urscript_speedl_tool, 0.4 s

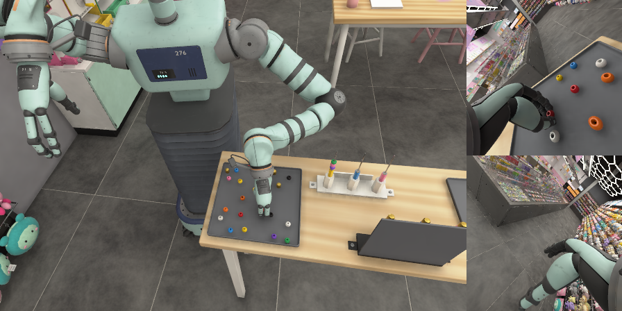R -324 341 349, 0 100 0, -3 0 -100, 81, tips 13 -10 103, 18 89 104, 3 90 105. L 15 775 409, 0 100 0, -16 0 99, 9, tips 13 -28 105, 21 -50 106, 6 -48 106. Base. Camera 1592, -7 78 62, 100 9 0

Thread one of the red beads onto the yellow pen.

speedl(in_tool([0.000, 0.000, 0.000, 0.00, 0.00, 0.00]), a=5) # right
rq_move(0) # right
set_thumb([0.000, 0.000, 0.000]) # right
set_index([0.000, 0.000, 0.000]) # right
set_middle([0.000, 0.000, 0.000]) # right
speedl(in_tool([0.000, -0.001, -0.011, 0.00, 0.00, 0.00]), a=5) # left
rq_move(231) # left
set_thumb([0.000, 0.000, 0.000]) # left
set_index([-0.001, -0.006, 0.000]) # left
set_middle([0.000, -0.009, -0.001]) # left
set_base([0.000, 0.000, 0.000])
